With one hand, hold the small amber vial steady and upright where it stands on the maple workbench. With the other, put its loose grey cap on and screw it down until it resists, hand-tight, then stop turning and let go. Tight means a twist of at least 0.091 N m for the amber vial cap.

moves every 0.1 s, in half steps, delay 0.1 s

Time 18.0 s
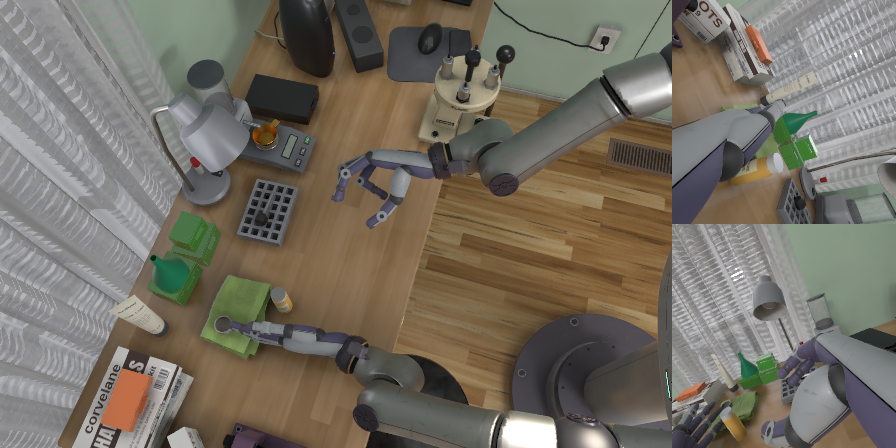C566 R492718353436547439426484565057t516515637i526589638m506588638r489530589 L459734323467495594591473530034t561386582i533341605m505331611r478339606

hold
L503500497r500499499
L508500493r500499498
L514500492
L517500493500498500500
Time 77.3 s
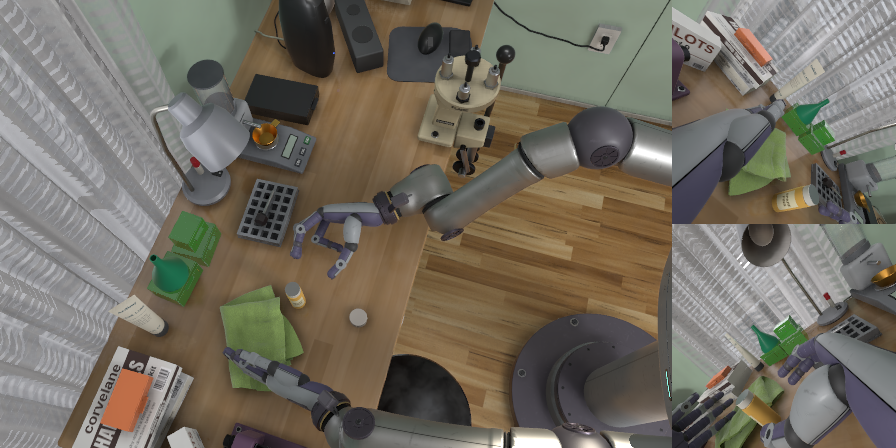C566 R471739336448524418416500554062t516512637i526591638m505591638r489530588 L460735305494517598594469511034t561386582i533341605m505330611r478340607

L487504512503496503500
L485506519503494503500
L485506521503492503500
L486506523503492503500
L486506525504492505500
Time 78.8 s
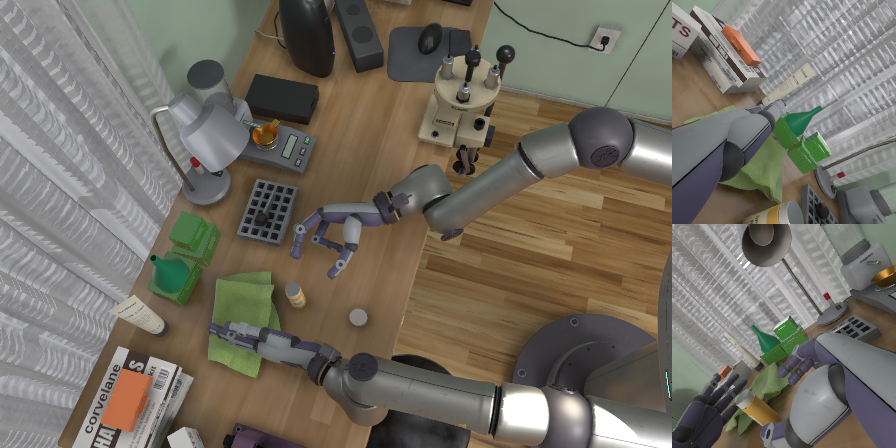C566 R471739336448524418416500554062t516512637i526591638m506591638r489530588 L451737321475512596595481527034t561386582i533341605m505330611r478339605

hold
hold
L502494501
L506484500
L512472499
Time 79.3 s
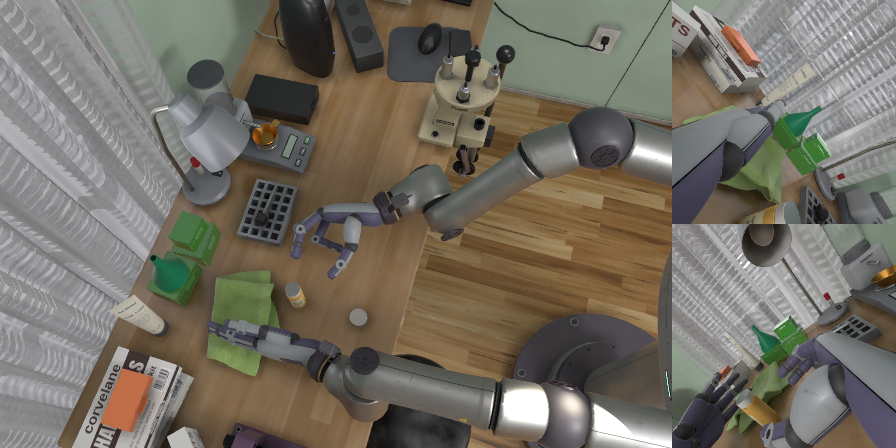C566 R471739336448524418416500554062t516512637i526591638m506591638r489530588 L450737322475512596594481527034t561386582i533341605m506330611r478339605

L517464493501500498500
L526468488501498498500
L535478484499498498500
L540492480499496496500
L539504483499496496500
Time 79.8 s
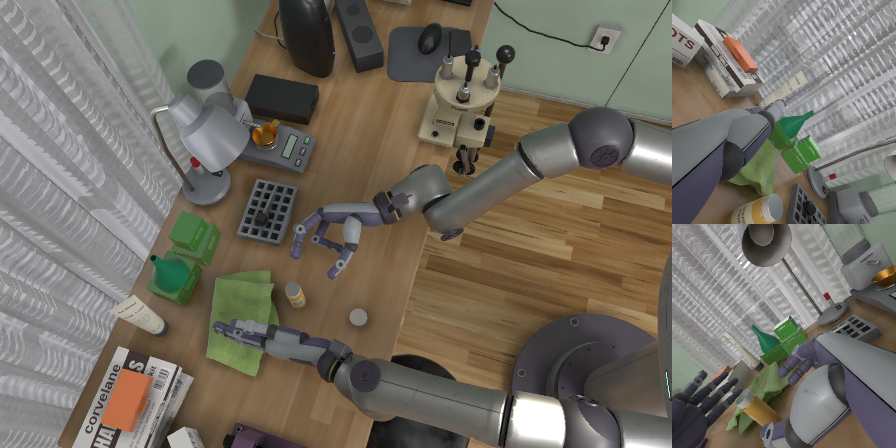C566 R471739336448524418416500554062t516512637i526591638m505591638r489530588 L456730320474511596594479528034t561386582i533341605m505330611r478339606

L530520487499498496500
L517530493499498496500
L505530496
L499524498
L492514502500502500500
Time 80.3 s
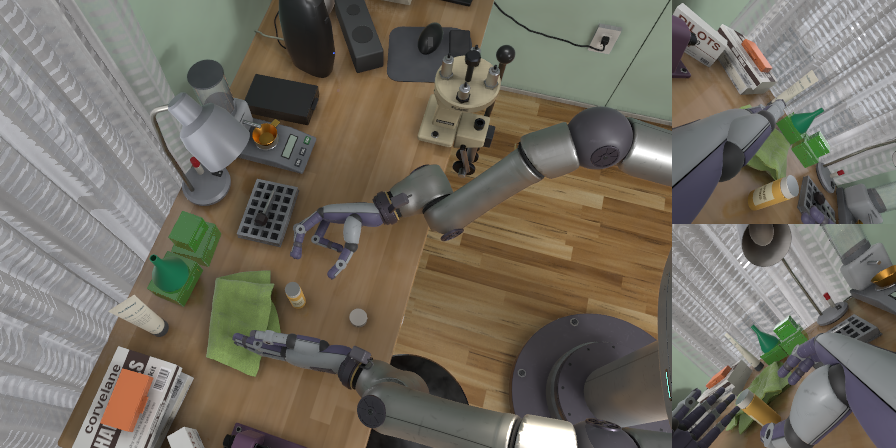C566 R471739336448524418416500554062t516512637i526591638m506591638r489530588 L462735317471513595592476532034t561386582i533341605m506330611r478339606

L488504503500504500500
L485502504502506499500
L482504503502506501500
L480502504501506502500
L482504501501506502500
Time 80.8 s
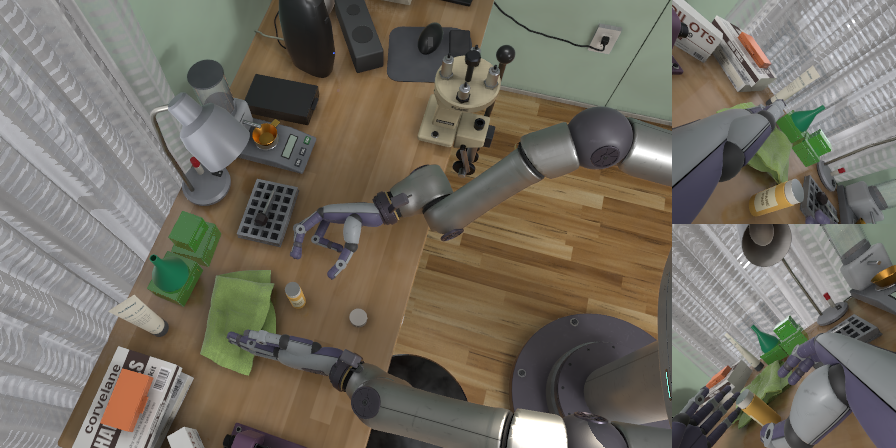C566 R471739336448524418416500554062t516512637i526591638m505591638r489530588 L459736317474512596593477528034t561386582i533341605m506330611r478340606

L482504503501508502500
L480504502501506502500
L482502503502504501500
L486502502502504499500
L492502500
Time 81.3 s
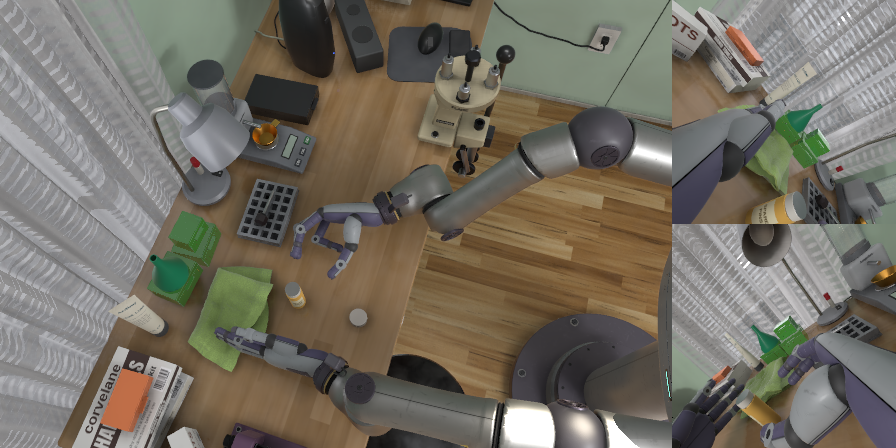C566 R471739336448524418416500554062t516512637i526591638m505591638r489530588 L454737318480512597595479522034t561386582i533341605m506330611r478340606

L496502501
hold
hold
R496502495t500503500i500497500m500497500 L504488499
R493506490t500505500i500495500m500495500 L507474496498502501500
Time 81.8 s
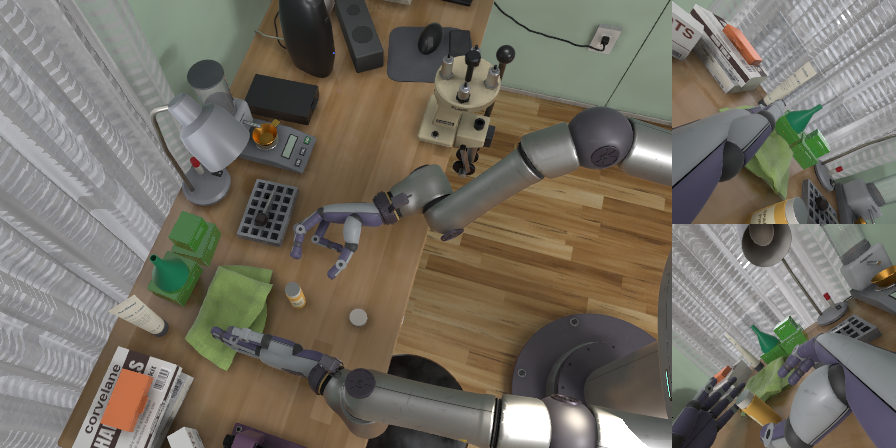C566 R471739336448524418416500554062t516512637i526591638m505591638r489530588 L453737318481512597595479522034t561386582i533341605m505330611r478340606

R489508482m500495500 L510464493487502504500
R485510477t500504500i500495500m500495500 L512462490476504509500
R482510472t500500499i500499500m500499500 L514460490469504515500
R478512467t501506499i500497500m500496499r500500499 L516466489467504516500
R480510468t500501500i500499500m500499500r500500501 L516468489467504516500
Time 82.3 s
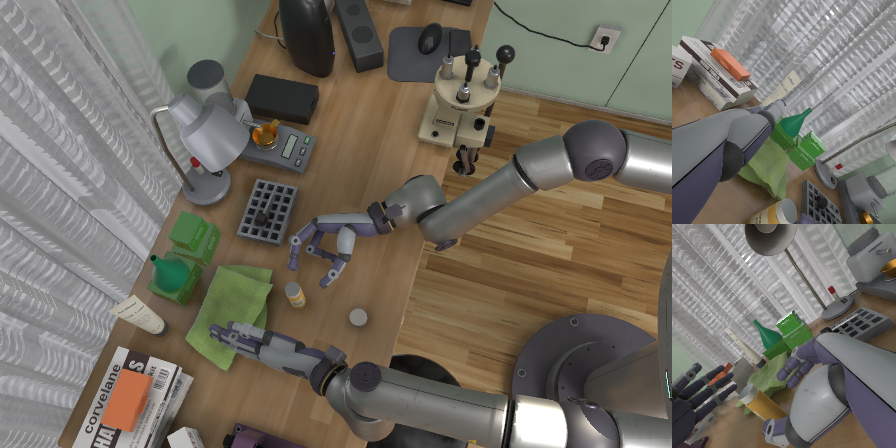C566 R468741331448524418416500553051t516517637i526585638m506585638r489530588 L456729316481525595597489522034t561386582i533341605m505330611r478340606

R482510474t500504500i500497500m500497499r500500499 L516472489465504516500
R486508481500502500500t500510499i500494499m500494499r500499496 L518476489465506516500
R489506482t500500501i500499500m500501500r500501500 L518478489467506516500
R492504486t500498500i500502500r500500502 L516480491470506517500
R493502492m500504501r500501503 L517484493471508515500
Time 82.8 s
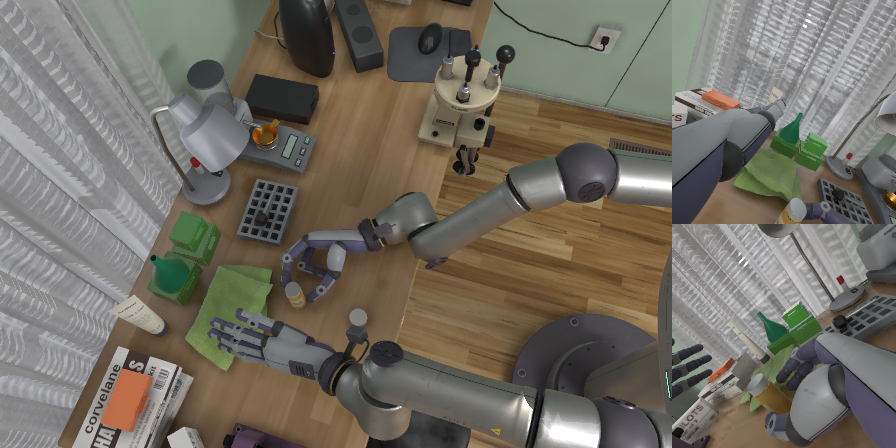C566 R463744324448524418416500554038t517525636i525580637m506580637r489530585 L460722312479550584598510518034t561386582i533341605m505330611r478340606

R496502495 L512490492478506510500
Rt500499500 L507492496486504508500
R500500500 L503496497493502504500
hold
hold
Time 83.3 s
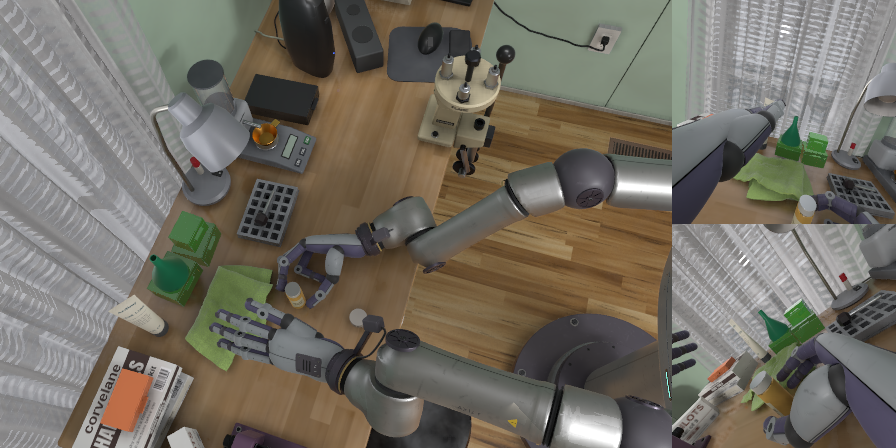C566 R463744323448524418416500554047t516520637i525583638m506584638r489531588 L462720310477562575597523511034t561386582i533341605m506330611r478340606

hold
Lt504502501i500502502m500501501
Lt521521512i499511512m500522519r501508509
Lt523552533i497524522m500575531r505548529
Lt500583548i496533525m500611508r510602516
Lt453599545i496532520m500606475r510613481
Lt440580525i498523511r507583456
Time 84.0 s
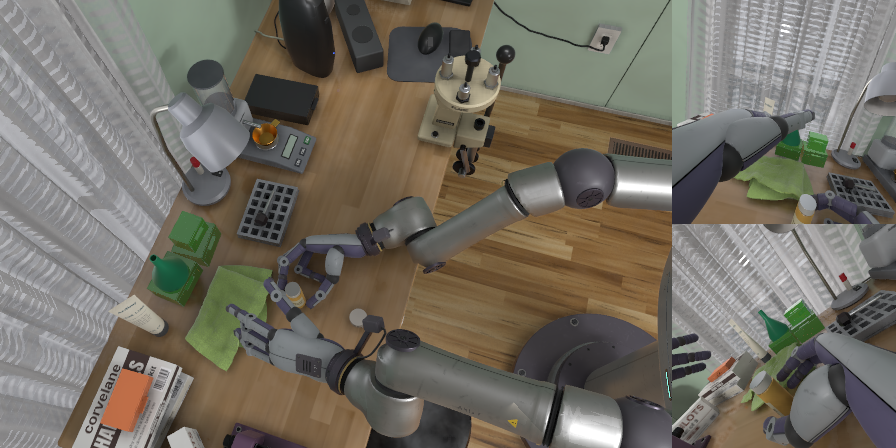C566 R463744323448524418416500554047t516520637i525583638m505584638r489531588 L463720310477562575597522511034t584430611i531363626m506398642r483386634

Lt453547506i499512505m500523477
Lt479522497m500507490
Lt490509498m500504491r500502493
Lt492504499
Lm500502495
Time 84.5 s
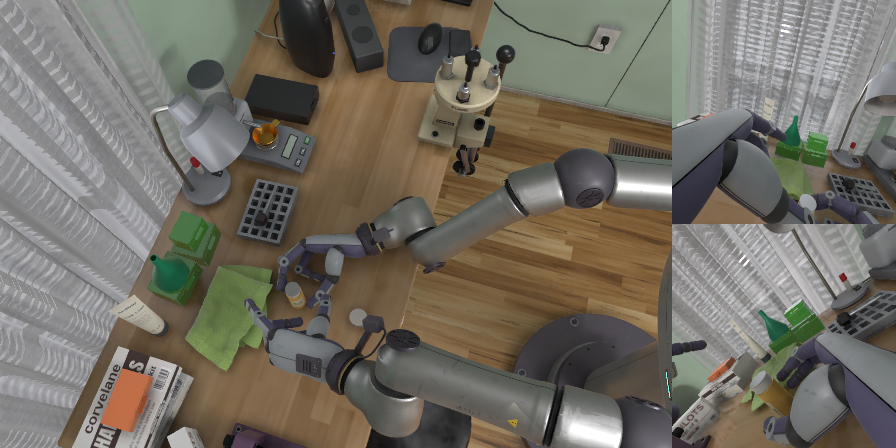C566 R463744323448524418416500554047t516520637i525583638m505584638r489531588 L463720310477562575597522511072t523511636i528385637m506462603r489469590

hold
Rt500505500i500495500m500495500 L502500499496500501500t499495501i499509501
L506496498491502505500t500489501i499514501
R499500498t500505500m500495500 L510492497484504509500t500488501i499514501
Rt500504500i500496500m500495500 L513490494477508513500t500488500i499511500
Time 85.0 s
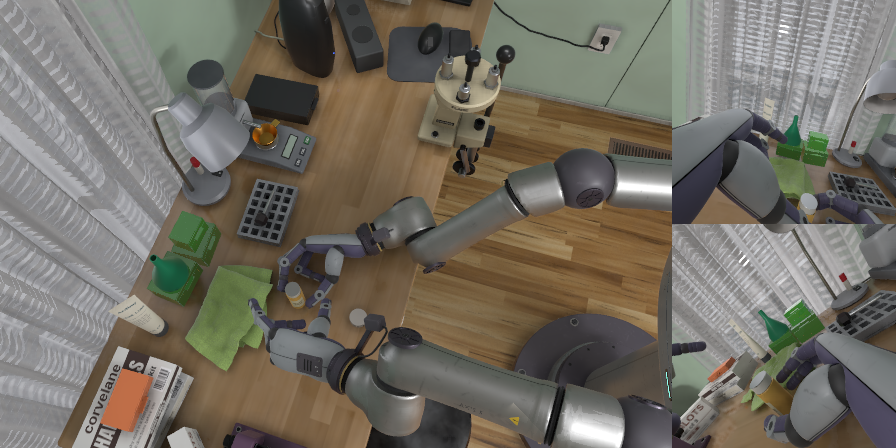C566 R463744323448524418416500554041t516523637i525580638m506580638r489531588 L463720310477564573597524509063t517507637i528393638m505464599r489469588

Rt500504500i500496500m500495500 L519488493470510517500t499489500i499511500
Ri500496500m500495500 L524488489462514521500t499488500i499511500
Rt500504500i500496500m500495500 L530488489457518525500t500493500i500504500
Rt500504500i500496500m500495500 L534490488452522528500t501494500i500504500m500500499r500501499
Rt500504500i500496500m500495500 L537494491449524531500t500501500m500499500r500501500
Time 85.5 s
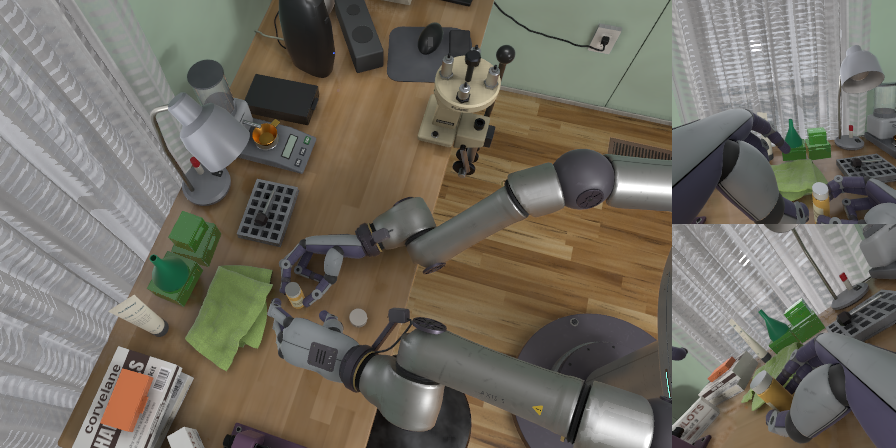C566 R463744323448524418416500554029t517528637i525574638m506573638r489531588 L468717307471579554591541489037t516490637i526410638m506464599r489469588

Rt500499500i500496500m500499500 L538498489449526531500t500497500i500504500m500500501
Ri500496500m500500499 L535502490454526528500t500497500m500500501
Rt500506499i500499500m500496499r500500499 L531504493462526526500t500496500
Rt501516496i500496498m500492497r500499496 L531508499465526523500t500497500i500505500m500500499
Rt502523494i499493497m500489496r500498495 L535512500464532525500t500501500i500500499
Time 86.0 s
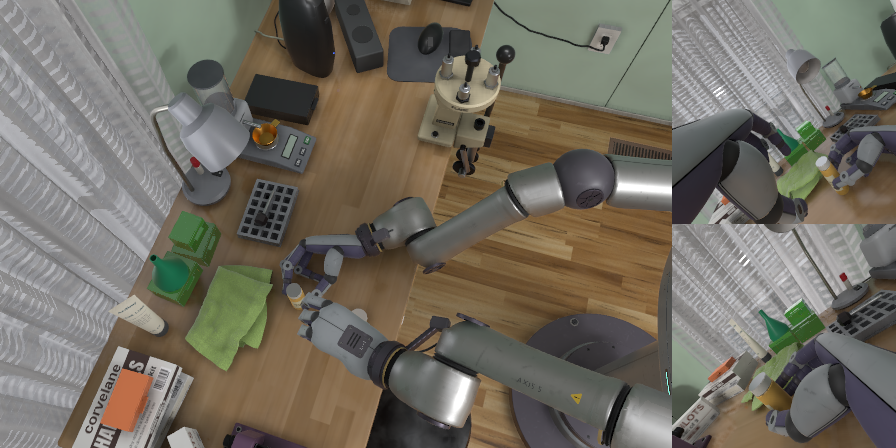C566 R463744323448524418416500554026t517528637i524570638m506571638r489531588 L477717303456586526570550449032t517486637i526413638m505463599r489470588

Rt502522493i499491497m500489495r500499495 L537518500460536528500t500499500i500499500
Rt501521494i499490497r500499495 L540524501458540529500
Rr500499495 L537532504461542530500t500499500
Rm500489495r500499495 L533538507463544529500
Rr500499495 L532544511465546531500
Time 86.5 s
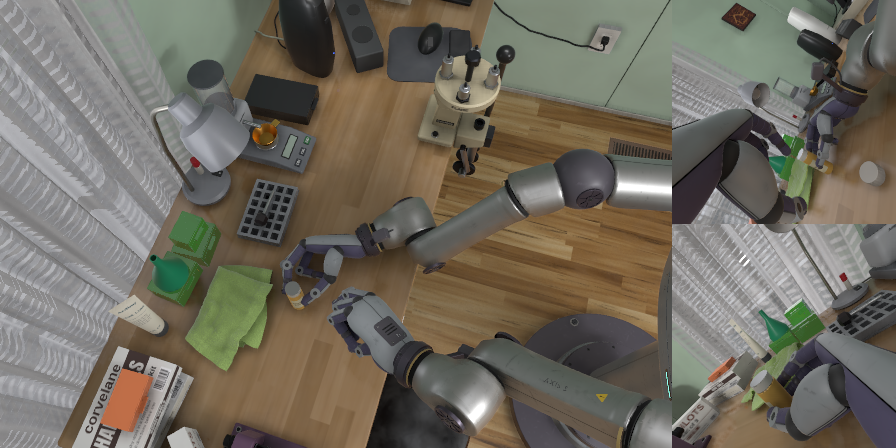C566 R463744323448524418416500554023t517531637i524571637m506570638r489529581 L486722303440579512534539414030t517485637i526413638m506463598r489470588

Rr500499495 L527546515471544529500
Rr500499495 L519548515476542524500
Rr500500495 L513544517481536520500
L511538516486530517500
L506532515491524513500
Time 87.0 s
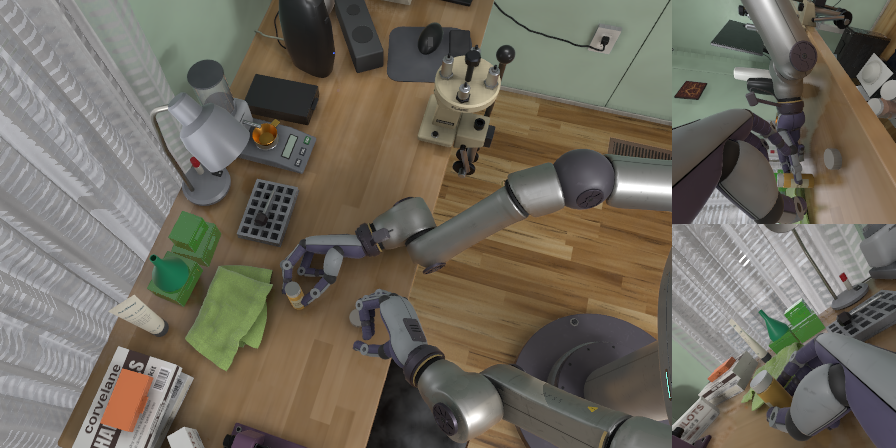C566 R463744323448524418416500554023t517531637i524571637m505570638r489528573 L492733307427566519490517402030t517485637i526413638m505463598r489470588

L502524508494516508500
L502514506497510505500
hold
L498500501500500500500
hold
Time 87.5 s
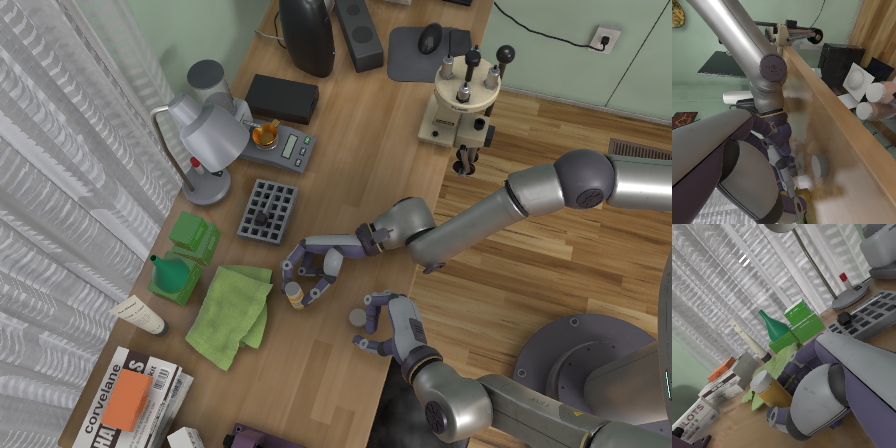C566 R463744323448524418416500554023t517531637i524571637m505570638r489528571 L493739310425561526475511404030t517485637i526413638m505463598r489470588

Lt500499500i500502500
R496500499 L499504502t500495500i500505500
R491500498 L495510506
R491500498502500501500 L493520510t500498500
R489500497 L491528513t500492499i499509499m500501498r500500498
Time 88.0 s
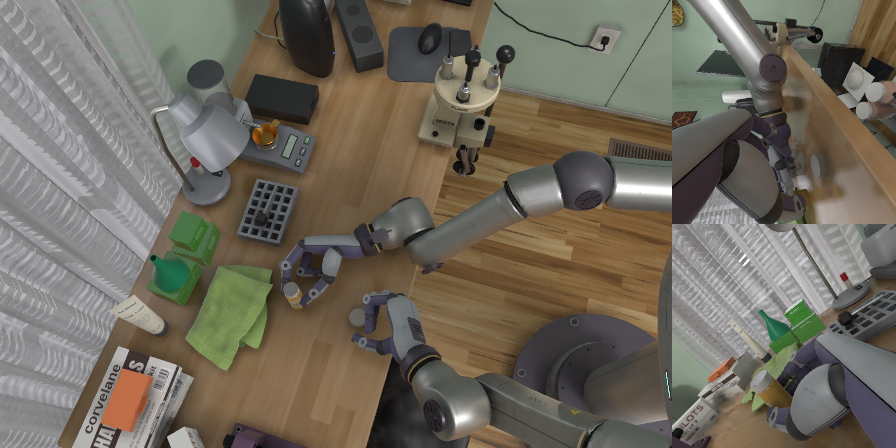C566 R462744323448524418416500554023t517531637i524571637m505570638r489528571 L493739310425561526476511404027t517483637i525416639m506463598r489470588

R489500497502500501500 L493532512t500499500i500501500m500500501r500499500
R489500497502500501500 L495532510m500500501
R489500497502500501500 L496528507r500500501
R488500495502500501500 L497522503
R489500497502500501500 L496516501
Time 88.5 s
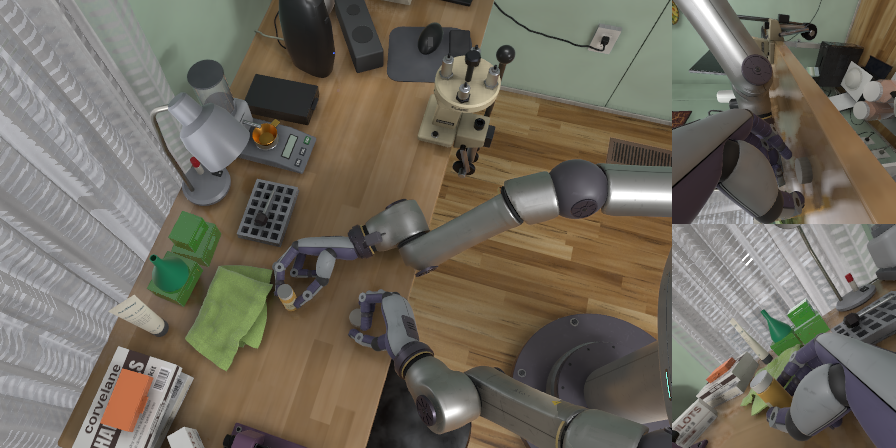C566 R459744322447526419416497554023t517531637i524571637m505570638r489528571 L491748313425561526476511404022t517479637i525419638m505464599r489469588

R491500498502500501500 L498512501
R494500500t500520494r500500499 L501508502
L500504500
hold
hold
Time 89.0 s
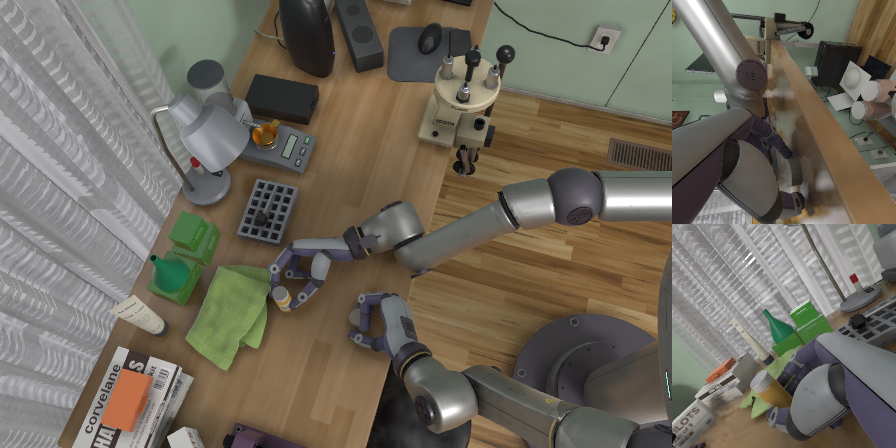C566 R457744321447527419416496554023t517531637i524570637m506570638r489528571 L491751314425561526476511404022t517480637i525419638m505464599r489470588

L499500502t500497500i500503500
Lt500494500i500506500
L501502502t500494500
Lt500495500i500506500
Lt500495500i500506500
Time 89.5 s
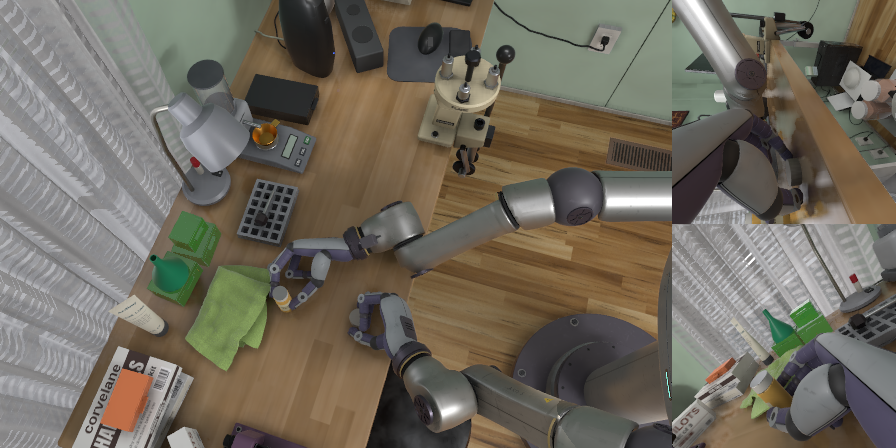C566 R457744322447527419416496554023t517531637i524570637m505570638r489528571 L490751314425561526476511404014t517474637i525424638m505464599r489470588

Lt500495500i500506500
Lt500495500i500507500
Lt500497499i500505498m500500499r500500499
Lt500495498i499507497m500502495r500501496
Lt501496499i500505498r500502495
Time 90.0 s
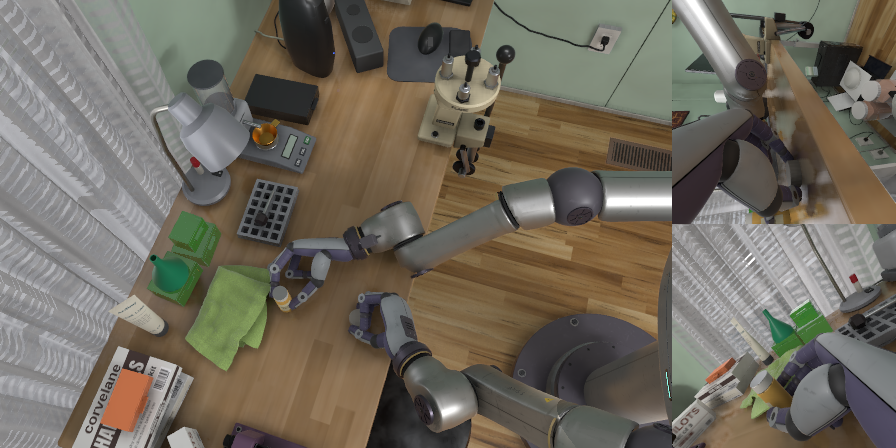C566 R457744322447527419416496554023t517531637i524570637m506570638r489528571 L490751314425561526476511404010t516472637i524428639m506464598r489470588

Li500504499m500502495r500501495
Lm500502495r500501495
L500498500m500501495
L498486501r500500496
L498470499498496499500
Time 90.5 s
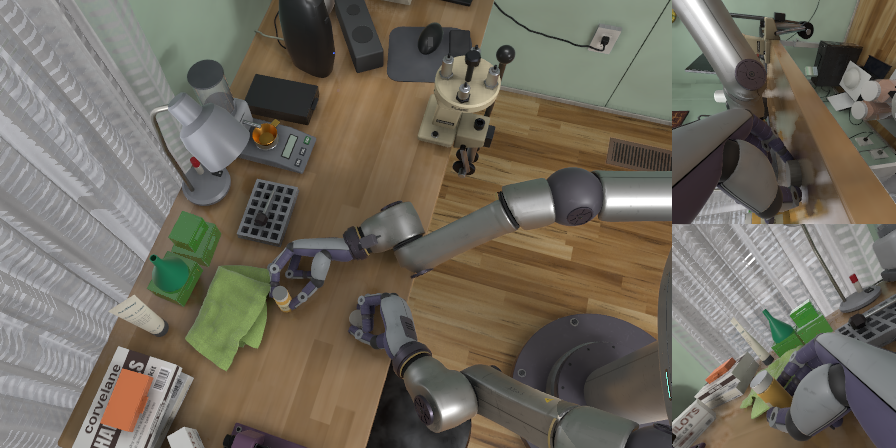C566 R457744322447527419416496554023t517531637i524570637m505570638r489528571 L490750314425561526476511404008t516472637i524428638m506467590r489471580

L492450494493490496500
Rt499520494 L488434493490486493500
L477430492489478491500
L469436492487472491500
L462446497490468493500
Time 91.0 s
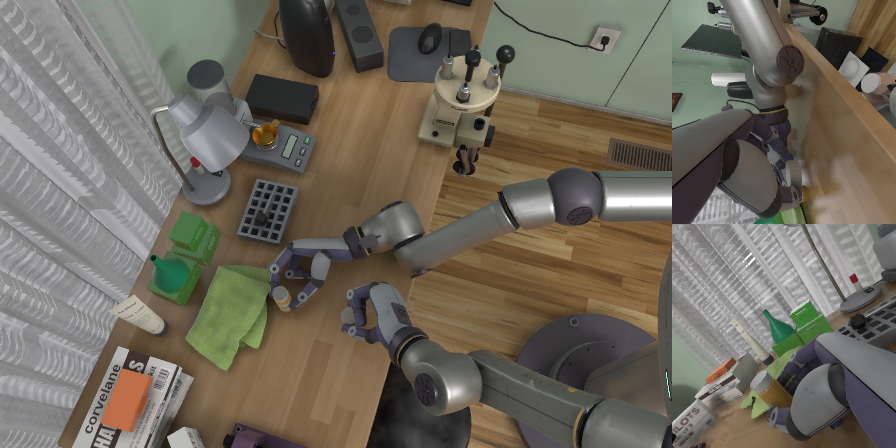C566 R457744322447527419416496554023t517531637i524570637m506570638r489528571 L487736312427567511490504401009t516472637i524428638m505466589r489471578

L456454498493466496500
L455466503493464498500
L455472509496464499500t501494499i499506499m500501498r500500498
L453478516499464502500t501493498m500501496r500501497
L451484516500466506500t501492498i499507498m500501495r500501496
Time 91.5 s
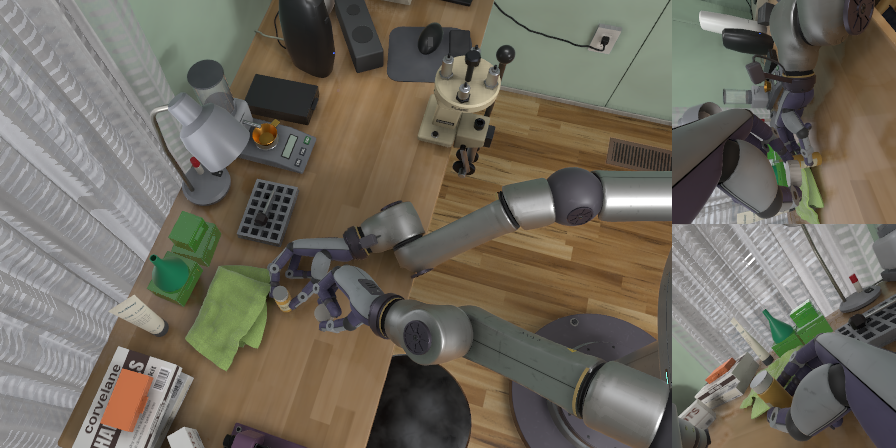C566 R457744322447527419416496554023t517531637i524570637m506570638r489528571 L475726311431570483522498402008t516472637i524428638m505467588r489471578

L450490521503466510500i499508498m500501495r500500495
L451494525505466511500m500501495r500500496
L452504528508468512500t502493499m500500495r500500497
L455510532508470514500r500501498
L458518529508474514500
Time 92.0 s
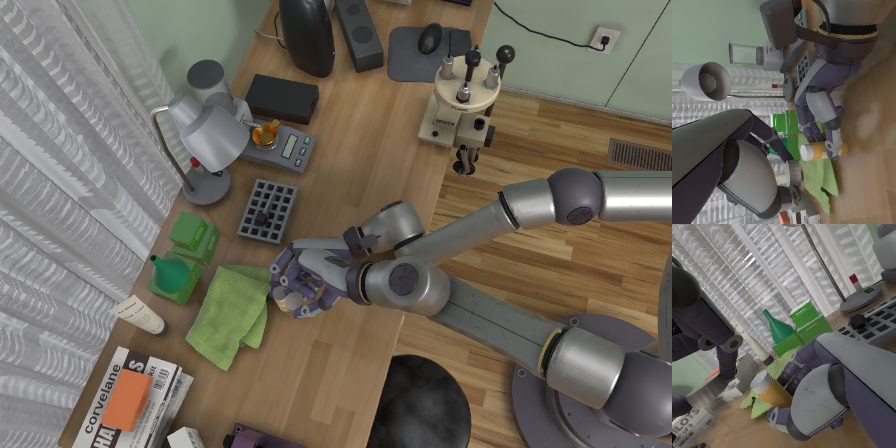C566 R457744322447527419416496554023t517531637i524570637m506570638r489528571 L463724316433566465551505414007t516471637i524428638m505468580r489472572

L466520526508478512500
L473520522505486511500
L481516520502494508500
L488512510i500506498
Lt502496499i500504499m500500502r500499501
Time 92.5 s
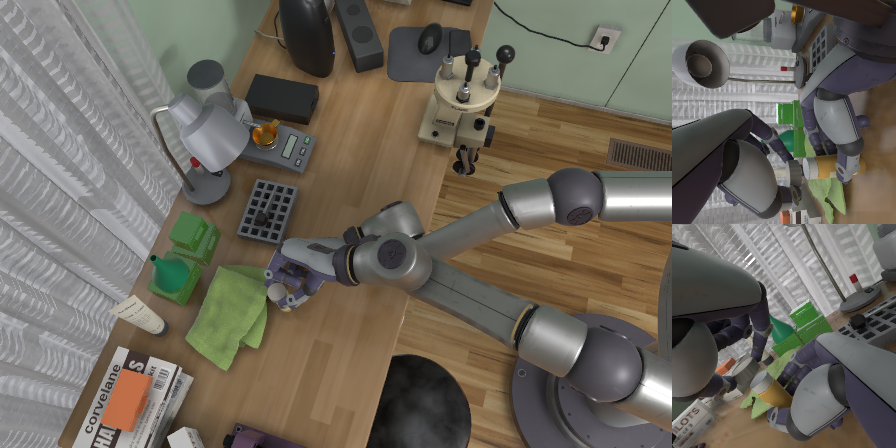C566 R457744322447527419416496554023t517531637i524570637m505570638r489528571 L456729322434562458562514423007t516472637i524428638m506468579r489472571

L498500501501502502500m500500505r500499504
L500500500m500500506r500499505
Lt501496499m500500506r500500505
hold
hold
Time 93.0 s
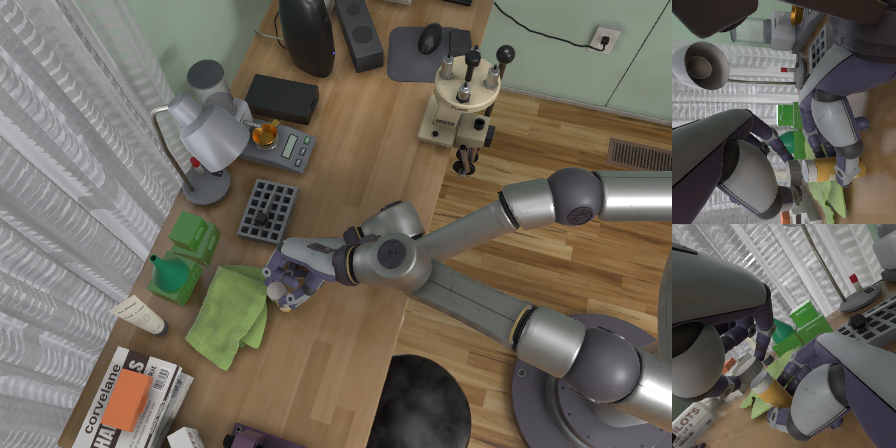C566 R457744322447527419416496554023t517531637i524570637m505570638r489528571 L456729322433561459561515422008t517472637i524428638m506468586r489472576

L502502501
L505504503m500499501r500500502
L505506503
L502508501
L500508500
L500510500
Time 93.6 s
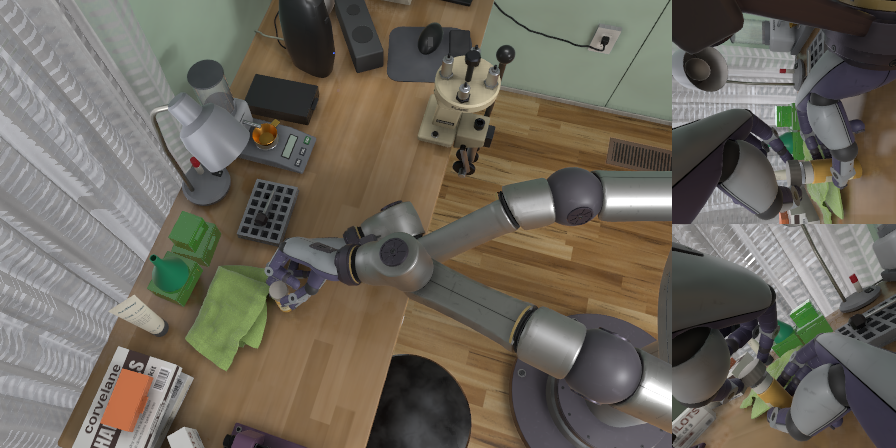C566 R457744322447527419416496554023t517531637i524570637m506570638r489528571 L457730323433561459561515422008t517472637i524428638m506467588r489472578

L500510500
L500510500
L500508500
L500508500
L499508498
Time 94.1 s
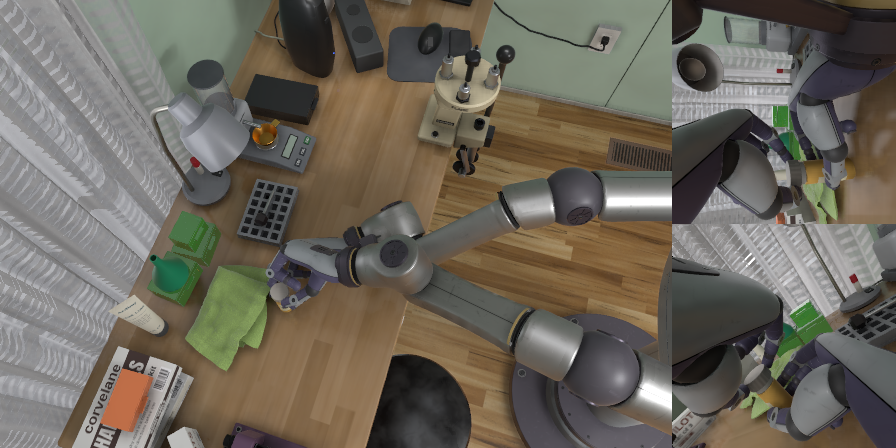C566 R457744322447527419416496554023t517531637i524570637m506570638r489528571 L457733323433561459561515422008t517472637i524428638m506467588r489472578

L499508498
L500504500
hold
hold
L499502498503510495500t501491498i499509497m500500499r500500498
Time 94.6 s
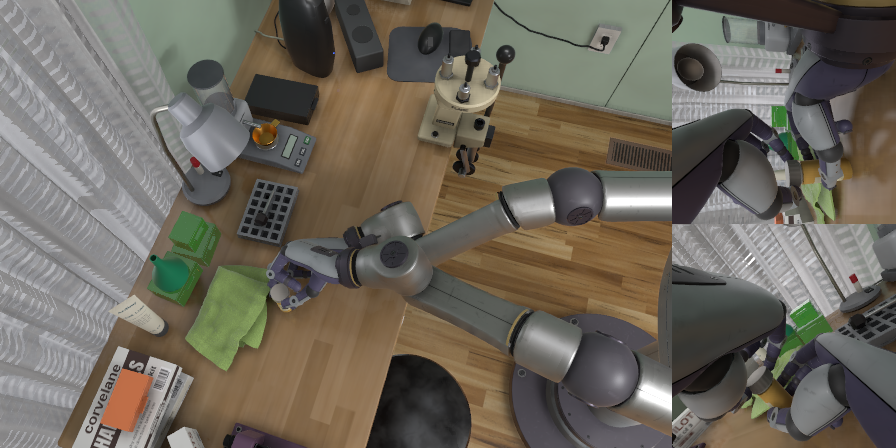C566 R457744322447527419416496554023t517531637i524570637m506570638r489528571 L457734323433561459561515422008t517472636i524428638m505467588r489472578

L501502496504522493500t502486497i499514496m500501497r500500496
L500502494504538493500t502482496i498518494m500501495r500500495
L500500494504550493500m500501495r500500495
L500500494503542497500t503482496i499518494m500501495r500500496
L501500498502526501500t503482495m500500496
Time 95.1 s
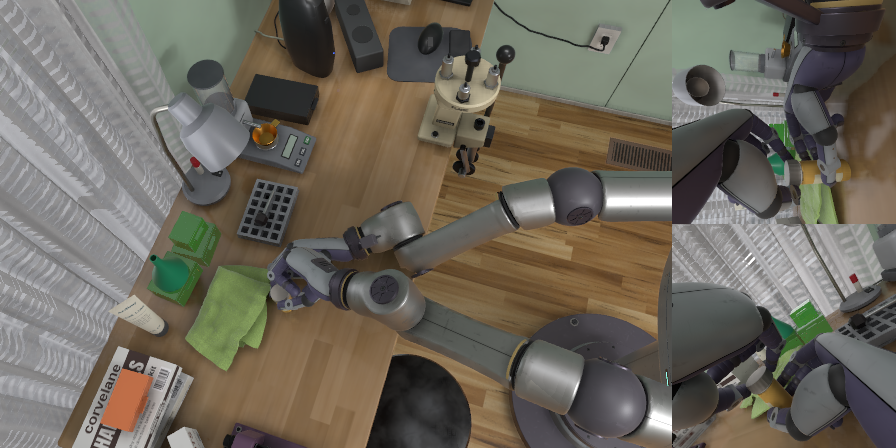C566 R457744322447527419416496554023t517531637i524570637m505570638r489528571 L457734322427566481537514408006t516470636i524429638m505468583r489472573

Ri499491498m500488495 L499498498501518502500m500500497r500500498
L500498500499516502500t503485496i499515495m500500498
L499498498499514502500t503491498i499510497m500500498
L501500498501516502500t502493499i499508498
L503502497501516502500
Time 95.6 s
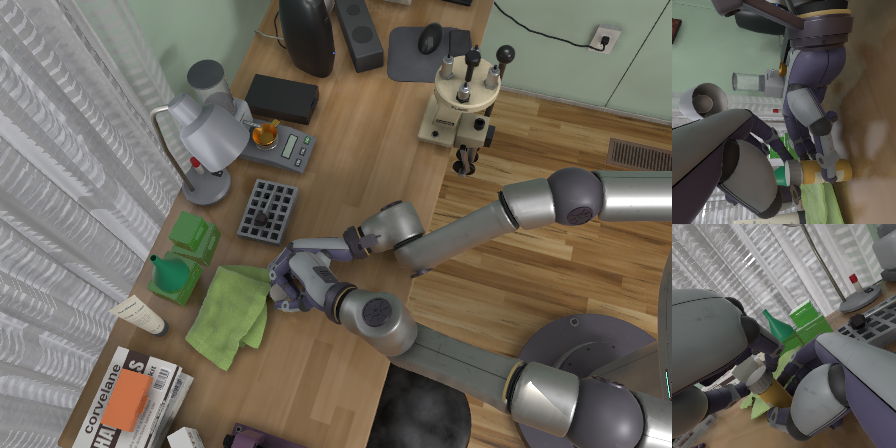C566 R457744322447527419416496554023t517531637i524571638m505570638r489528571 L456734323424565493521514403006t517471637i524429638m506468579r489472571

L501502498501514504500t501491498
L501504498500518506500
L503506495500536515500
L502504491503554524500
L501506489507556531500t502491498i499509497
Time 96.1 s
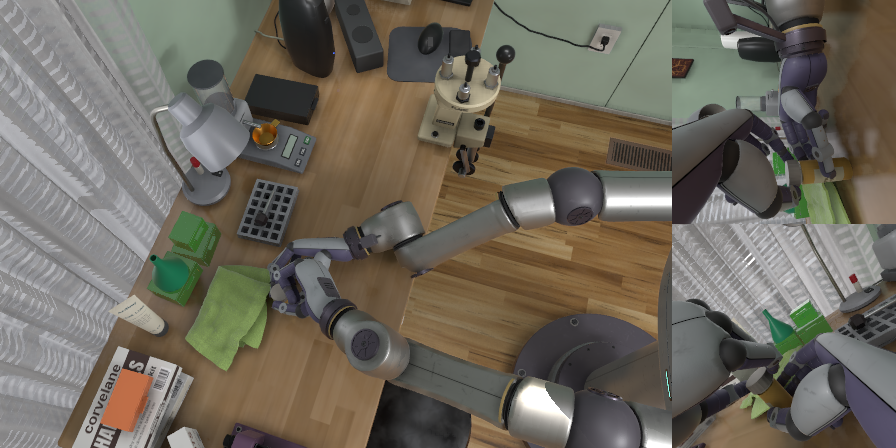C566 R457744322447527419416496554023t517531637i524571638m506570638r489528571 L457734323420558512496515401006t516471637i524429638m506468578r489472571

L502506491509546531500t502489498i499511497
L501504496508528521500t502487497i499513496
L501502498503512510500t502485496i499515495
L502502499502506506500t502488497i499513496
L499500498504506505500t501493499i499509498
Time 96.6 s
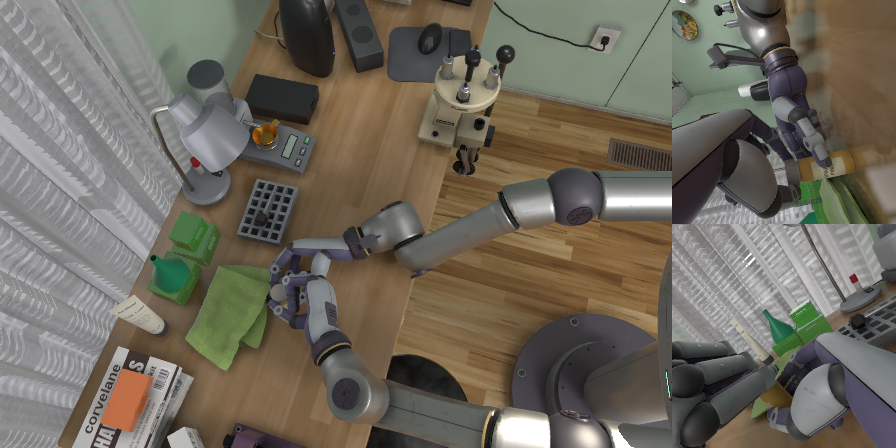C566 R457744322447527419416496554023t517531637i524570638m506570638r489528571 L457734322418542538465516408006t517471637i524429638m506468578r489472571

L499500498504506505500
L499502498501504504500
hold
L500500500
hold
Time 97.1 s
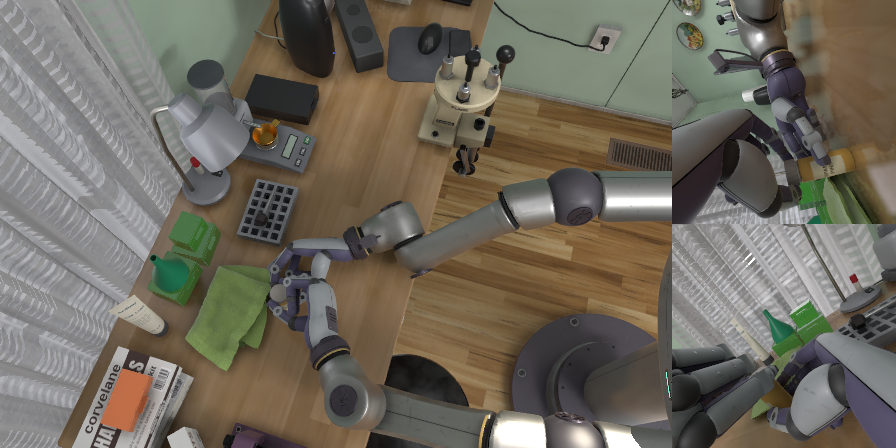C566 R457744321447527419416496554023t517531637i524570638m506570638r489528571 L457734322418538543461516410006t517471637i524429638m505468578r489472571

hold
L500500500499498498500t501494499i499506498
L498500501499496496500t501498500i500502500
L499498502498494494500t500501500i500499500
L499498502495488491500t500501500i500499500
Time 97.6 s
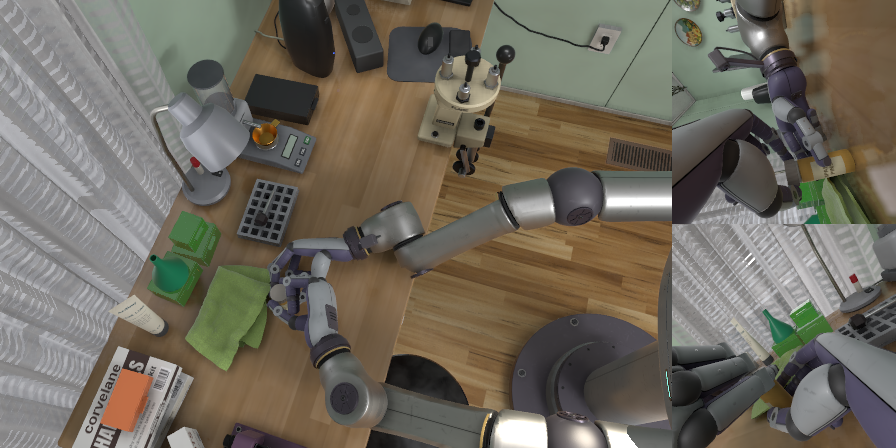C566 R457744322447527419416496554023t517531637i524571638m506570638r489528571 L457734322418540541463517409007t517472637i524428639m505468578r489472571

L499498504494472481500t500502500i500498500
L500496506494458473500t500503500i500498500
L500498508494450466500t500506500i500494500m500500503r500500503
L498496509496452470500t500503500m500498510r500499509
L498496507497464484500i500497500m500498510r500499512
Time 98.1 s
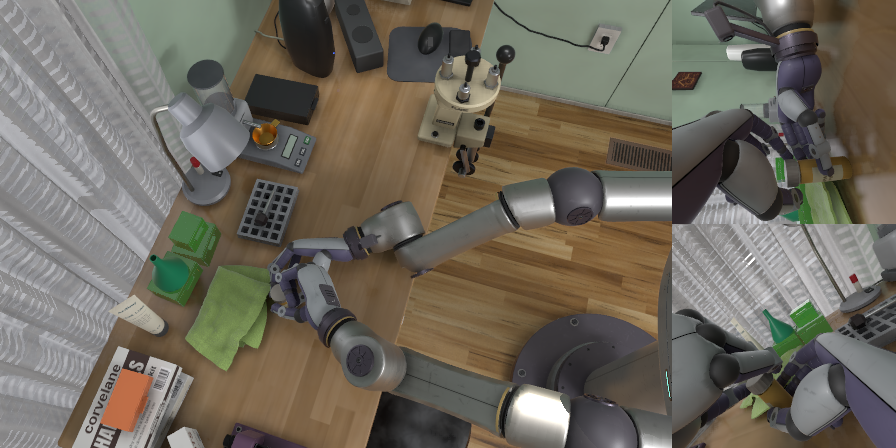C566 R457744322447527419416496554023t517531637i524570638m505570638r489528571 L457734322420559512498517401014t516476637i525423639m506468580r489472572

L499496502500476494500m500497510r500499512
L499498502501480496500m500497509r500498509
L498498501501480496500m500498508
L503502503499482496500m500499507r500499503
L502504501499488498500
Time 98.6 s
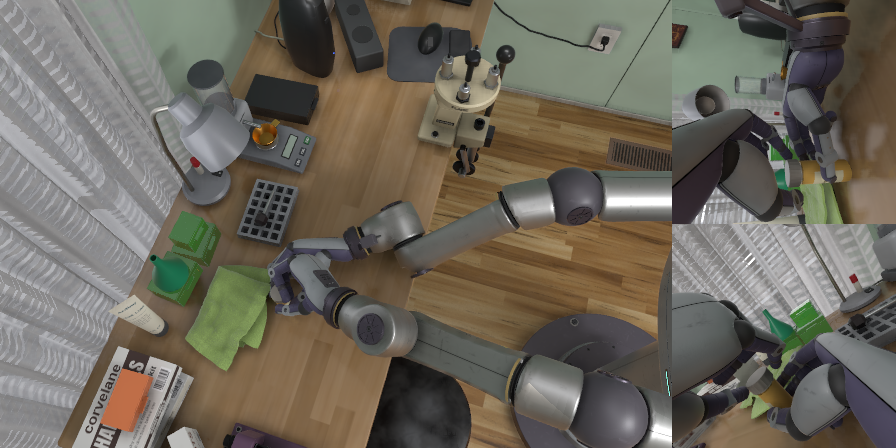C566 R457744322447527419416496554023t517531637i524570638m505570638r489528571 L457734322424565494521516404017t516477637i525421639m506464595r489470587

L503502503
hold
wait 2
L500500500500500500500t500498500i500503500
Lt500494500i499507500
Li499507500
